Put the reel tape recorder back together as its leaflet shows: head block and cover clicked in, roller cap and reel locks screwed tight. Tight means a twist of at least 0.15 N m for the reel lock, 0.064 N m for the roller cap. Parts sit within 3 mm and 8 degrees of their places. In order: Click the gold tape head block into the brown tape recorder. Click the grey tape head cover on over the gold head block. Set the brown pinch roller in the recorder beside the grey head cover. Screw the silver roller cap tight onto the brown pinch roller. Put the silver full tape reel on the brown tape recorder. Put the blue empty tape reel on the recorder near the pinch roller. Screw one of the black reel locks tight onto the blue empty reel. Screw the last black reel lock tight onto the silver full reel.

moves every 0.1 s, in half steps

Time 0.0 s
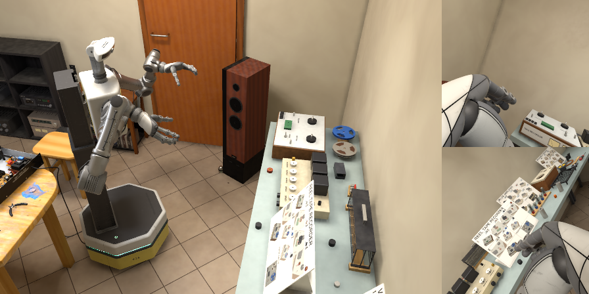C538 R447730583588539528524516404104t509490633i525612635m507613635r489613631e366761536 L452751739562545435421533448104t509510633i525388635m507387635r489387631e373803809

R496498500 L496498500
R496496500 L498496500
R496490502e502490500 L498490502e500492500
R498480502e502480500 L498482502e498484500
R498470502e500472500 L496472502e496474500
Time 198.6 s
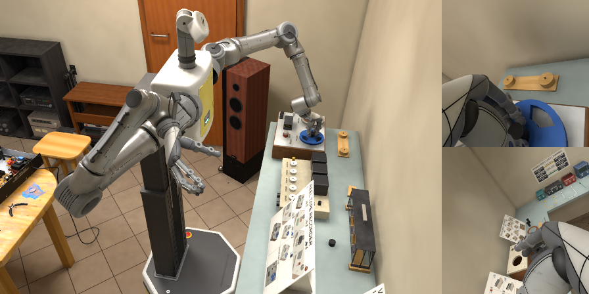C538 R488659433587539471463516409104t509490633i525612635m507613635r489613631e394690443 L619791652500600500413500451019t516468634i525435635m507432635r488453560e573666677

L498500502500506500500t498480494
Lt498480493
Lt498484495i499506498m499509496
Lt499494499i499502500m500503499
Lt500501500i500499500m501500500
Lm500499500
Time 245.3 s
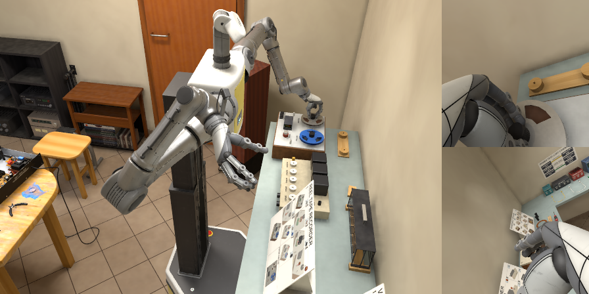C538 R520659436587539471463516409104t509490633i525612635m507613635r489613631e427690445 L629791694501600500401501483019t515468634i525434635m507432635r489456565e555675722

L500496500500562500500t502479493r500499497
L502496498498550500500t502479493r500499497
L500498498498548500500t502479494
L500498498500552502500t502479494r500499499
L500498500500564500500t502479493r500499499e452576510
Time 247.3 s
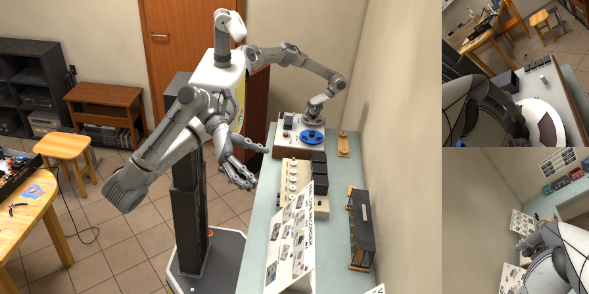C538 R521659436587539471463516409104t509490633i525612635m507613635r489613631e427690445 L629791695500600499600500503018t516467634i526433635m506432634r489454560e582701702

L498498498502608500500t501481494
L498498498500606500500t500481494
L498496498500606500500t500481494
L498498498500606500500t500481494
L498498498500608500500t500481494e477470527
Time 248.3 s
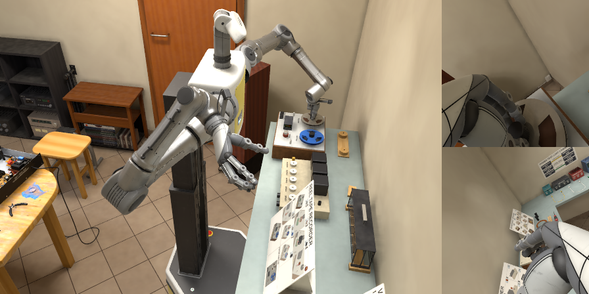C538 R520659436587539471463516409104t509490633i525612635m507613635r489613631e427690445 L629791694500600500464500407018t516467634i526433635m506432634r489454560e573682713

L498498500500604498500t500481494
L500498502498602498500t500481494
L498496502498574500500t500481494m501508497
L498496502498532500500t500480493
L500498500t500481494
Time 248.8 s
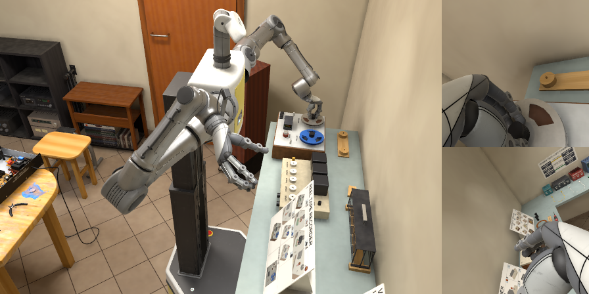C538 R520659436587539471463516409104t509490633i525612635m507613635r489613631e427690445 L629791694499600500411500454018t516467634i526434635m507432635r489454560e564673718

L500498500500500498500t500480494
Lt500480493
Lt500480493
Lt499482494i498508497m500507497
Lt500492498i499504499m500503499
L500498500500498500500t500500501i500499500m500499500
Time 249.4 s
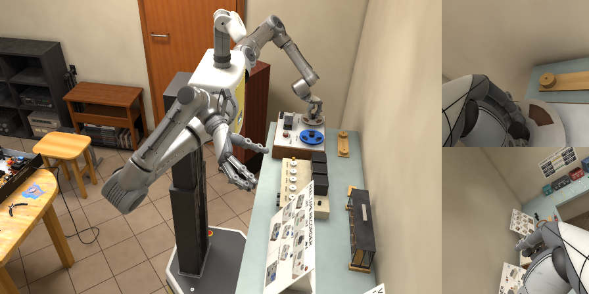C538 R521659436587539471463516409104t509490633i525612635m507613635r489613631e427690445 L629791694500600500411500454020t515468634i526433635m507431635r489454560e564673719

Lt500501500
L500498500500500500500i500499500m500499500
Lt500500499i500499500m500499500
Lt500501500i500498500m500498500
L498498500500470500500t499504499i500493500m500494500r500501502
L498498500500426500500t499505499r500501505
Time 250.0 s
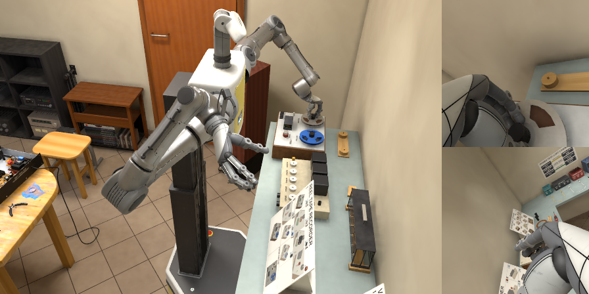C538 R520659436587539471463516409104t509490633i525612635m507613635r489613631e427690445 L629791694500600500415500447027t515472634i526430635m507427635r489454561e564674718

L498500500500400500500i499495500m500497500r500501506
L498500500500394500500t500501500r500501506e551542468
L498500500500394502500r500501505
L498498500502394502500r500501504
L496498500502392502500r500501503
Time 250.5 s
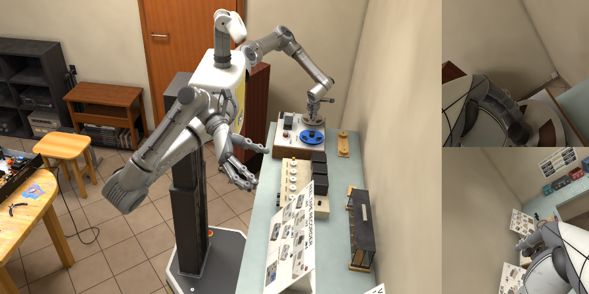C538 R521659436587539471463516409104t509490633i525612635m507613635r489613631e427690445 L629791695500600499493499400034t514475634i525425635m507424635r489456570e576685711

L496498500502392502500
L498500500500394502500
L498500500500394500500
L498498500500392500500
L496498500500394500500
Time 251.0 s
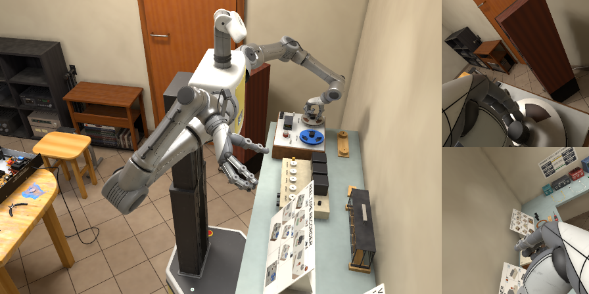C538 R521659436587539471463516409104t509490633i525612635m507613635r489613631e427690445 L629791694501600500580500440034t514475634i525425635m507424635r489457571e582696704

L496500500500396502500
L498500502500394500500
L498500502500394500500
L498498502500396500500
L498498500498396498500
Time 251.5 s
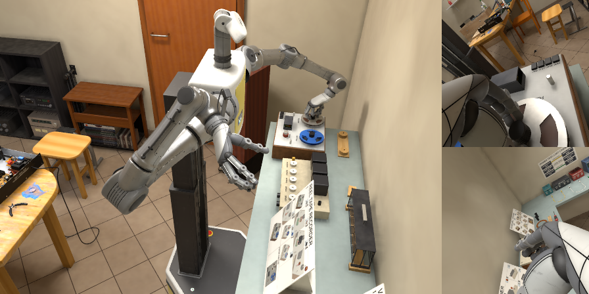C538 R521659436587539471463516409104t509490633i525612635m507613635r489613631e427690445 L629791694499600500595501532034t514475634i525425635m507424635r489457571e580705702

L496498502500396498500
L496498502500394498500
L496498500500394498500
L498498502500396498500
L498498500498394496500
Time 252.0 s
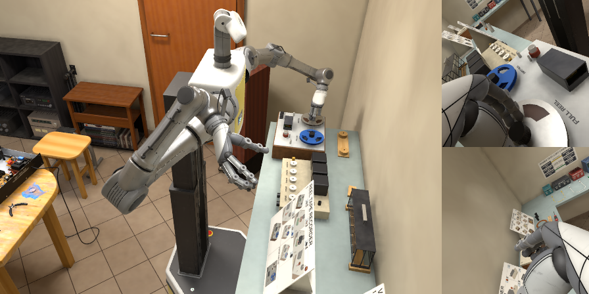C538 R520659436587539471463516409104t509490633i525612635m507613635r489613631e427690445 L629791695499600501527500596034t514475634i525425635m507424635r489457571e564707713

L496498500498394496500
L496498500500394496500
L498498498500394498500
L498496496500396498500
L496496496500404496500
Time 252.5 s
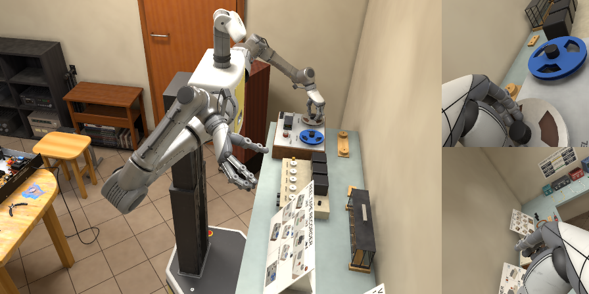C538 R520659436587539471463516409104t509490633i525612635m507613635r489613631e427690445 L629791695498600500435499576034t514475634i525425635m507424635r489457571e543697724

L496498494502414496500
L498498494502424498500
L500496494500442498500
L498496496500460496500
L496498496500468498500
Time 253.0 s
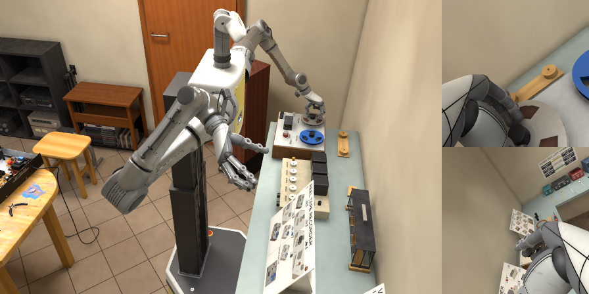C538 R521659436587539471463516409104t509490633i525612635m507613635r489613631e427690445 L629791694500600500403500523034t514475634i525425635m507424635r489457571e550679724

L496496500500470500500
L496498502500470500500
L494500502502470500500
L496500502502460500500
L500498500500434500500
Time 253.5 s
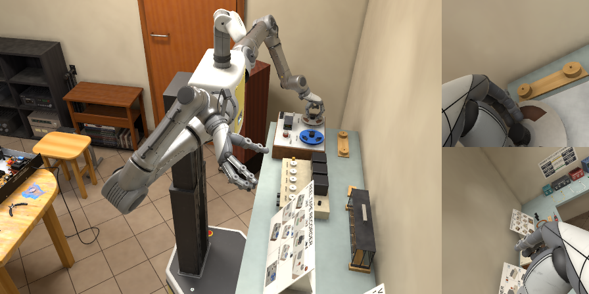C538 R521659436587539471463516409104t509490633i525612635m507613635r489613631e427690445 L629791694500600499400500497034t514475634i525425635m507424635r489457571e557673722

L498500500500408500500
Re500500500 L494500500502396502500e547520478
L494500498504406502500
L496500496504446502500
L496500496502482502500
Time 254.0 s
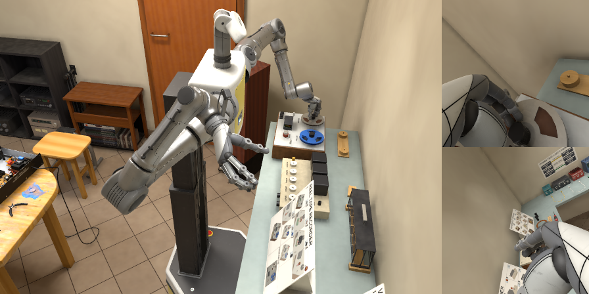C538 R521659435587539471463516409104t509490633i525612635m507613635r489613631e427690445 L629791695500600500433500426034t514475634i525425635m507424635r489457571e566677717

hold
hold
Lt500499500i500502500m500502500
Lt501496500i500504500m500504500
L502498500i500504500
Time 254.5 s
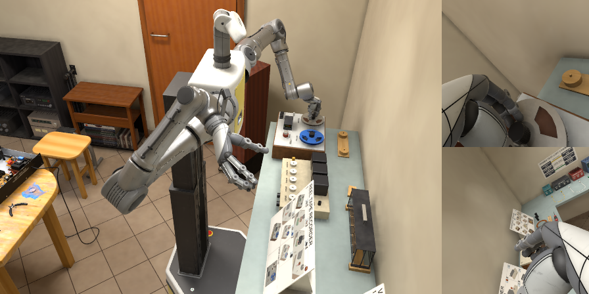C538 R520659436587539471463516409104t509490633i525612635m507613635r489613631e427690445 L629791694500600500434500425031t515473634i525427635m507426635r489457571e566677717

L500498500i500504500m500504500
Lt500497500i500504500m500504500
Lt500502500i500504500m500504500
Li500505500m500504500
Li500505500m500499500
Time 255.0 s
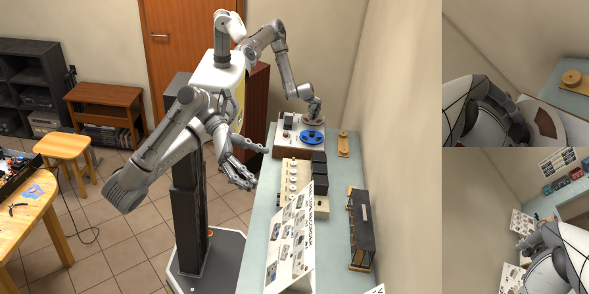C538 R521659436587539471463516409104t509490633i525612635m507613635r489613631e427690445 L629791695500600500434500425024t515473634i526433636m507432635r489457571e566677717

Lt500499500i500501500m499500500
L498498500500506498500t501492499i499503499m500503499r500500499
L498498500500544498500t501484496i499506497m500508497r500500497
L500498500500584498500t501484496i499507497m500508497
L500498500500604498500t501487497i499505498m500506498r500500497
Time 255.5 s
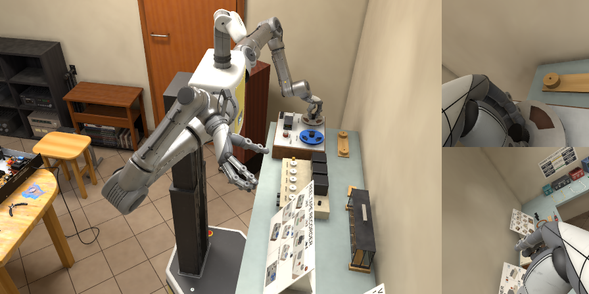C538 R520659436587539471463516409104t509490633i525612635m507613635r489613631e427690445 L629791694501600500410501457020t515470634i525435634m507433635r489457568e562675719

L498496500498604500500t501485496i499505499r500500497
L496498502500578500500t501482495i499506498m499506497r500500497e478490509
L498498502500548500500t501481495m499507497r500499497
L500498500498532500500t501482495r500499497
L500498500498528500500t501482495r500499497
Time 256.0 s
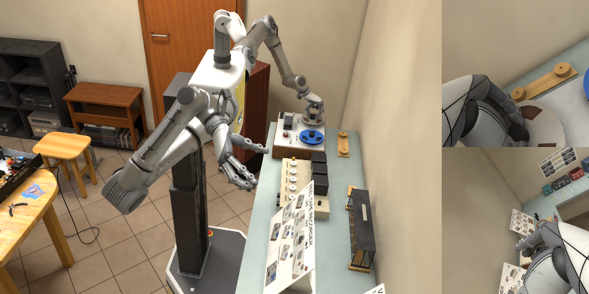C538 R521659435587539471463516409104t509490633i525612635m507613635r489613631e427690444 L629791694500600500401500511019t515470634i525435635m506433635r489456563e556673722

L500498500500528500500t501482495r500499497
L500498500500530500500t501482495
L500498502500530500500t501483495r500499498
L500498502500538500500t501482495r500498499e437574515
L502498502500558500500t501483495
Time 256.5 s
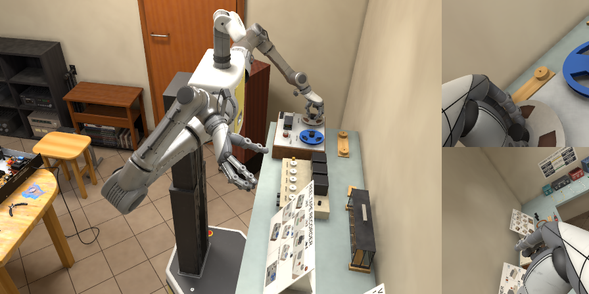C538 R520659436587539471463516409104t509490633i525612635m507613635r489613631e427690445 L629791694499600501409499542019t515470634i525435635m506433635r489454560e544686726

L502498504498574500500t501483495
L502498504498588498500t501482495
L502498502500600498500t500483495m500508497
L504498502500606500500t500483495
L504500502500608500500t500484495
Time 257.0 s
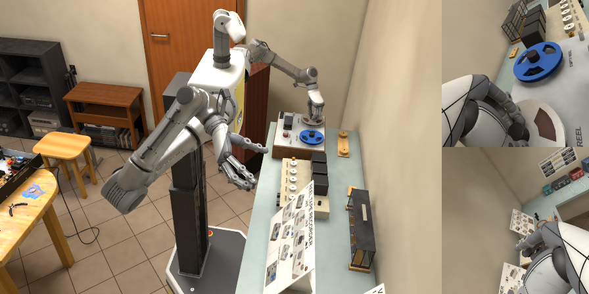C538 R520659436587539471463516409104t509490633i525612635m507613635r489613631e427690445 L628791694500600500473500596019t515469633i526434635m507433635r489453560e546704722

L504498500500608500500t500484495
L504498500502610500500t500484495m500509496
L504500500502610502500t500484495
L504498498502608502500t500484495
L504498498502608502500t500484495
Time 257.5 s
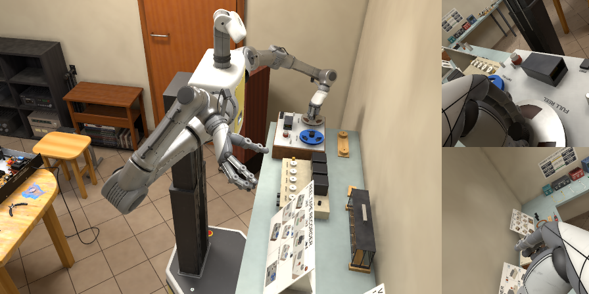C538 R521659436587539471463516409104t509490633i525612635m507613635r489613631e427690445 L628791695501600500566500575019t515469633i526434635m507432635r489453560e570708709

L504498498502610500500t500484495
L502498496502608500500t500484495
L502498496502608500500t500485495
L502498496502608500500t500484496
L502498496502608500500t500484496
